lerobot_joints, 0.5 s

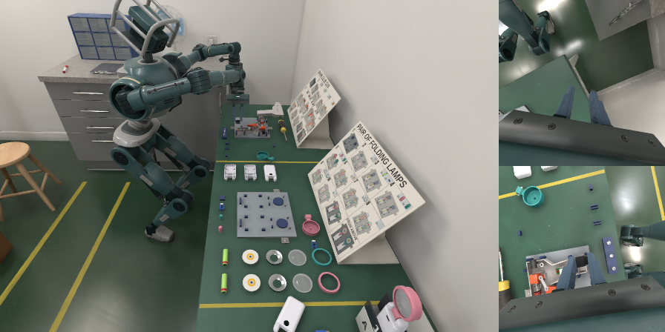R joints 110 -4 -106 78 -78 99 152, 448 14 93, 11 -39 -91, -96 -27 0, 22. L joints 125 89 -107 119 99 -105 5, 330 409 122, 0 0 -100, 43 90 0, 27. Torso joints 264. Base. Camera 711 -1126 695, -13 78 -61, 98 20 4
{"right_j1.pos": 109.6, "right_j2.pos": -4.1, "right_j3.pos": -105.8, "right_j4.pos": 78.1, "right_j5.pos": -78.1, "right_j6.pos": 99.4, "right_j7.pos": 151.7, "right_grip.pos": 20, "left_j1.pos": 124.7, "left_j2.pos": 89.3, "left_j3.pos": -107.0, "left_j4.pos": 118.7, "left_j5.pos": 99.1, "left_j6.pos": -105.4, "left_j7.pos": 5.0, "left_grip.pos": 25, "t1.pos": 264.3, "forward.pos": 0.0, "left.pos": 0.0, "turn_left.pos": 0.0}

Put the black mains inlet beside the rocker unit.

{"right_j1.pos": 109.6, "right_j2.pos": -4.1, "right_j3.pos": -105.8, "right_j4.pos": 78.2, "right_j5.pos": -78.1, "right_j6.pos": 99.4, "right_j7.pos": 151.7, "right_grip.pos": 15, "left_j1.pos": 124.7, "left_j2.pos": 89.2, "left_j3.pos": -107.0, "left_j4.pos": 118.7, "left_j5.pos": 99.1, "left_j6.pos": -105.4, "left_j7.pos": 5.0, "left_grip.pos": 25, "t1.pos": 264.3, "forward.pos": 1.4, "left.pos": 30.0, "turn_left.pos": -2.0}
